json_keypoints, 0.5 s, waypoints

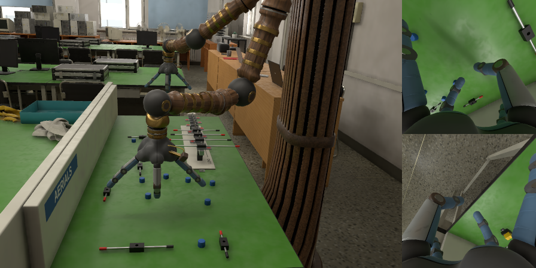R 604 -723 163, 0 0 -100, 0 100 0, 39, tips 0 -30 179, 145 0 157, 0 29 179, -145 0 159. L 486 563 98, 0 -3 -100, -14 99 -3, 38, tips 0 29 179, 146 0 158, 0 -29 179, -146 0 157. Base. Camera 339 1572 624, 1 -95 -31, -100 -3 4
{"right": {"points": [604.2, -723.1, 283.3, 604.4, -753.0, 163.4, 604.3, -693.7, 163.3], "thumb": [0.0, -29.6, 179.0], "index": [145.5, 0.0, 157.4], "middle": [0.0, 29.3, 178.8], "ring": [-145.0, 0.0, 158.6]}, "left": {"points": [486.0, 566.3, 218.2, 482.2, 592.0, 97.5, 490.3, 534.6, 99.0], "thumb": [0.0, 28.7, 178.8], "index": [145.8, 0.1, 157.7], "middle": [-0.2, -28.9, 178.8], "ring": [-146.0, 0.1, 157.3]}, "base": [0.0, 0.0, 0.000]}

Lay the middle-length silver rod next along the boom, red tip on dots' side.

{"right": {"points": [604.2, -722.1, 283.9, 604.5, -751.5, 163.9, 604.4, -692.8, 163.9], "thumb": [0.0, -29.8, 178.7], "index": [145.8, 0.0, 157.2], "middle": [0.0, 29.3, 178.5], "ring": [-146.1, 0.0, 157.8]}, "left": {"points": [514.3, 738.8, 173.1, 510.4, 767.2, 53.1, 518.6, 710.0, 53.2], "index": [146.0, 0.0, 157.8], "middle": [-0.2, -29.2, 178.1], "ring": [-146.0, 0.0, 157.2]}, "base": [0.1, 0.0, 0.000]}
